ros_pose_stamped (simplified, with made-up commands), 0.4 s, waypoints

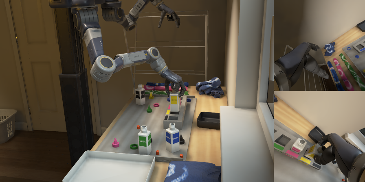R 493 -130 156, 0 0 -100, 100 0 0, 39, tips 15 18 124, 24 72 125, 6 72 125, -10 43 56, -22 42 51. L 409 349 449, 0 0 -100, -100 0 0, 96, tips 15 12 123, 23 -106 124, 6 -106 125, -10 -40 66, -21 -39 60. Base. Camera 652 -1601 674, -22 92 -32, 97 22 -5
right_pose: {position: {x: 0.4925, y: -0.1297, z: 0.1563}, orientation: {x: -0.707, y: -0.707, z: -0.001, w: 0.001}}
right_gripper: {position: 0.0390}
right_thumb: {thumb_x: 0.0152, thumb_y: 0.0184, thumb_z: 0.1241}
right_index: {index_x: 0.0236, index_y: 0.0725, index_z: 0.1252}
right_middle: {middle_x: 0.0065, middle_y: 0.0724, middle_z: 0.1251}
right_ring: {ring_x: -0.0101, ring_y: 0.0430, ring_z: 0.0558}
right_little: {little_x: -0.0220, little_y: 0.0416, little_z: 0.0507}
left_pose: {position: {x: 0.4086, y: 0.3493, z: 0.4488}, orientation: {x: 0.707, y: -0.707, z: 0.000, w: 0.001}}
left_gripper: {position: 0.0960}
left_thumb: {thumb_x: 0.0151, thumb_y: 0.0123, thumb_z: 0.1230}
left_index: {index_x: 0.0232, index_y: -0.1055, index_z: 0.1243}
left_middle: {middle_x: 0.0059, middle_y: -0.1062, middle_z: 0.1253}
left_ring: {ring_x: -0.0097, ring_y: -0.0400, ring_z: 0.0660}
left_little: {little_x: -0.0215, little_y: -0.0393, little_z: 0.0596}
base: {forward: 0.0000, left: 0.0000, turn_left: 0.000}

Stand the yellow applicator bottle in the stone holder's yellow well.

right_pose: {position: {x: 0.4930, y: -0.1295, z: 0.1356}, orientation: {x: -0.704, y: -0.710, z: 0.005, w: -0.006}}
right_gripper: {position: 0.0246}
right_thumb: {thumb_x: 0.0162, thumb_y: 0.0352, thumb_z: 0.1208}
right_index: {index_x: 0.0226, index_y: 0.0630, index_z: 0.1233}
right_middle: {middle_x: 0.0062, middle_y: 0.0639, middle_z: 0.1228}
right_ring: {ring_x: -0.0102, ring_y: 0.0433, ring_z: 0.0557}
right_little: {little_x: -0.0212, little_y: 0.0407, little_z: 0.0514}
left_pose: {position: {x: 0.4087, y: 0.3495, z: 0.4487}, orientation: {x: 0.707, y: -0.707, z: 0.000, w: 0.002}}
left_thumb: {thumb_x: 0.0151, thumb_y: 0.0121, thumb_z: 0.1231}
left_index: {index_x: 0.0231, index_y: -0.1057, index_z: 0.1242}
left_middle: {middle_x: 0.0060, middle_y: -0.1062, middle_z: 0.1253}
left_ring: {ring_x: -0.0098, ring_y: -0.0401, ring_z: 0.0659}
left_little: {little_x: -0.0206, little_y: -0.0395, little_z: 0.0601}
